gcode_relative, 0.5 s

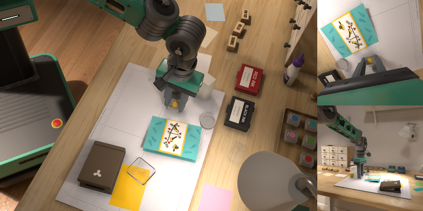R 556 447 26, 0 0 -100, -78 -63 0, 31. Camera 1003 141 842, -47 27 -84, 42 90 5

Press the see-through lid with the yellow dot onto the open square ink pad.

G91 G1 X0.1 Y0.4 Z1.3 A0.0 B0.0 C0.0 S19.5
